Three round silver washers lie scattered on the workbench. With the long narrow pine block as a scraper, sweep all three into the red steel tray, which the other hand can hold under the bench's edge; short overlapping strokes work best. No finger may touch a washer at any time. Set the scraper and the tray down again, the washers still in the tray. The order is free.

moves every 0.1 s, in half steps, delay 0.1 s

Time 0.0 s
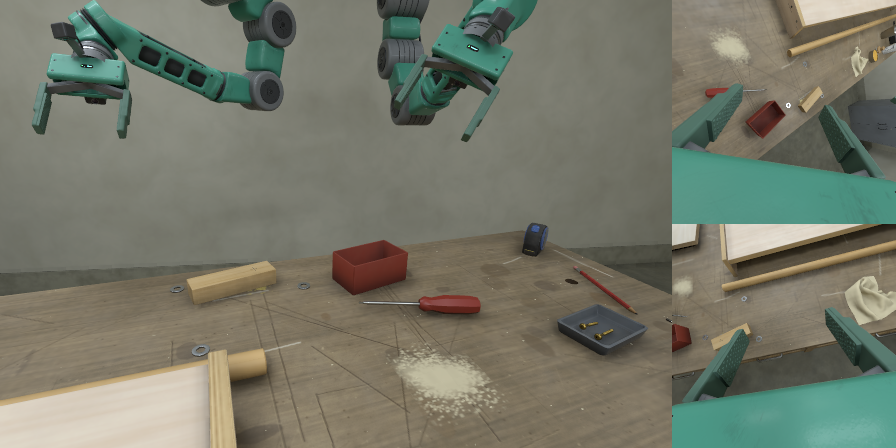C520 R396515403518568429405492469104e447498514 L535507395449574456415462536104e550505505

hold
B500498504
B499495515
B497489529
B496484543
B496479556
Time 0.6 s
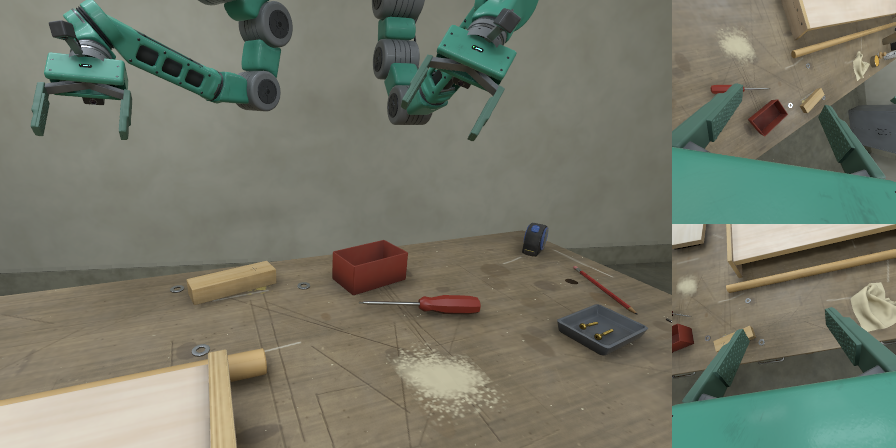C520 R401515396523568431408492462104e443498510 L540507399452574452412462529104e546505509

B495475565
B495473571
B495472574
B495473573
B495475568
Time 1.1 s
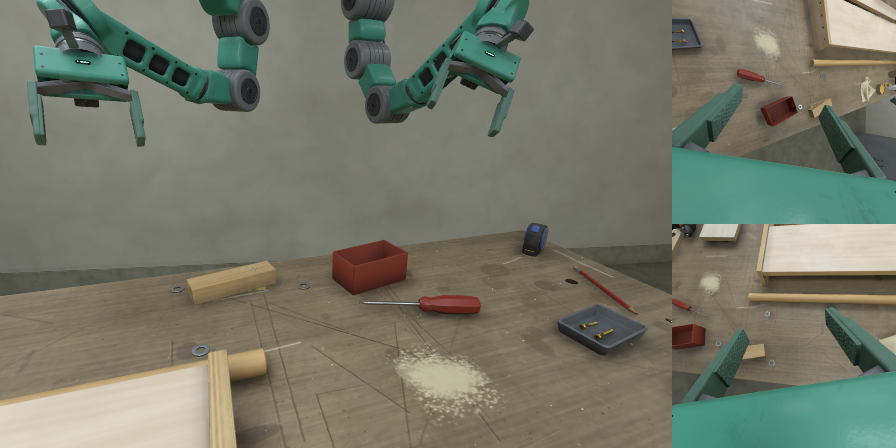C520 R421515374540568439421492439104e433498496 L555507414467574441408462505104e532505522

B496477561
B496481552
B497486540
B498490527
B499495512
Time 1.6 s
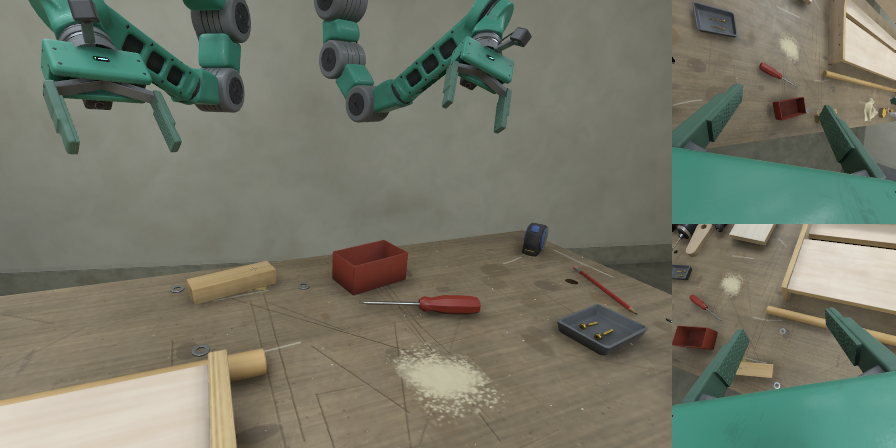C520 R438515363550568447433492426104e428498485 L563507426477574436408462489104e521505528

hold
hold
hold
hold
hold
R504514507500498502462 L496506499500500500460
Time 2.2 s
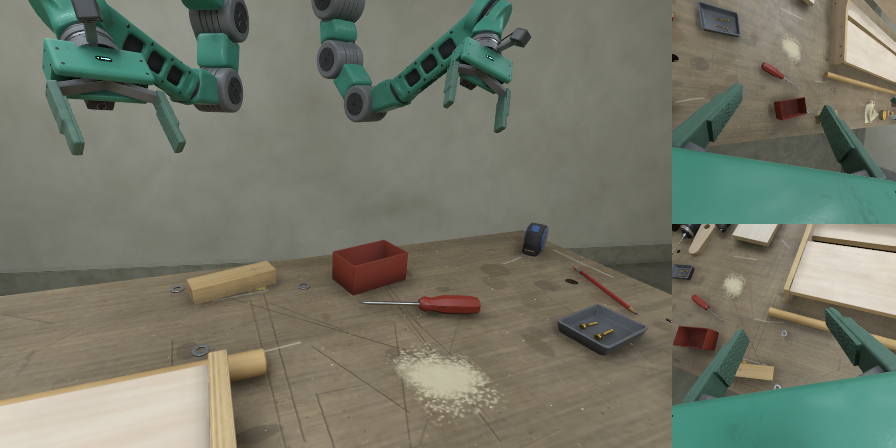C520 R438515363551568447433492426104e428498485 L563507426478574436408462488104e521505528

R505528513501494504500e500514510 L491514498500500500460e497500503
R507542523502486510500e499514506 L485524497502498500460e485506508
R508548525504478516500e496508501 L480530494501496498500e480510511
R508550527506472519500e495502495 L478538493505494495500e476512514
R510548526506468519500e493504489 L474548494506492492460e473514515
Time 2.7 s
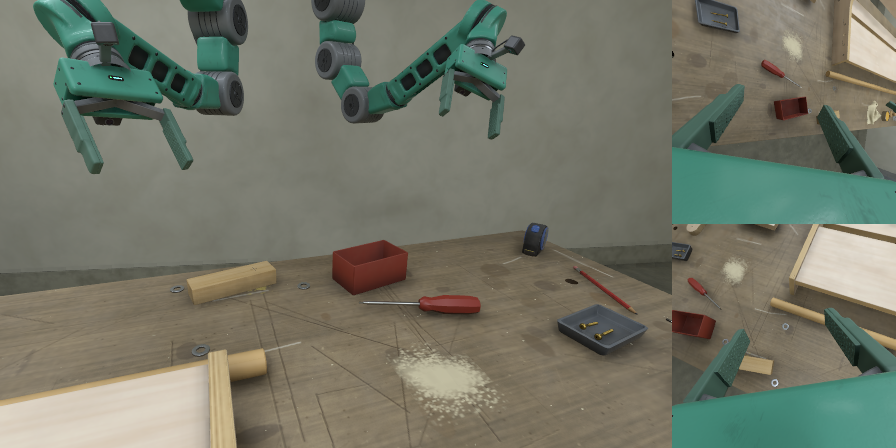C520 R440524368550574455444489418095e427500486 L559513425480575437408463486092e517507530

R510542524506468517500e493504487 L472552492508490492460e469516517
R508544527506468515500e496500491 L468560493510488489460e469518517
R506542527506468515500e493508487 L467558491510488489460e482508510
R506544527505466513500 L467560491510488489465
R508542525505466511500 L467558491509486488500
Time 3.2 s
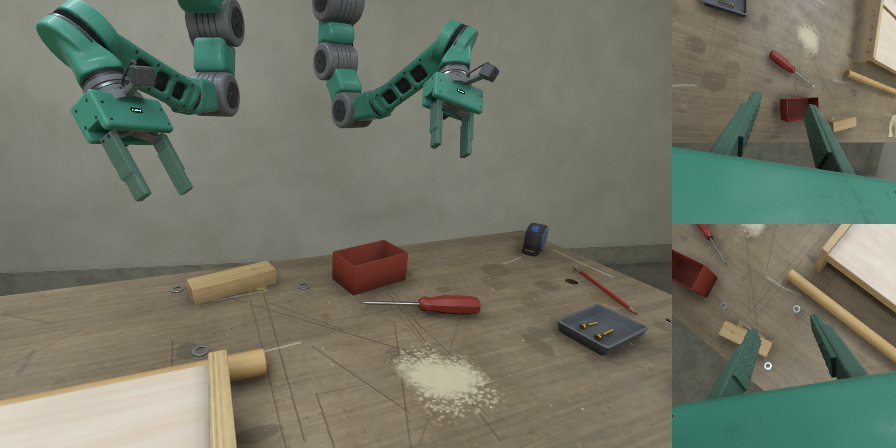C520 R442536375549583474472486405066e425502483 L551527423492581442407473474048e510510535

R508544527507464511500 L468560493509486488500
R508542527506466509500 L470558493507486488500
R508540525506466507500 L469558491507486488500
R506542527508464506500 L468558493507486488500
R508540525507464504500 L468558493507486488500
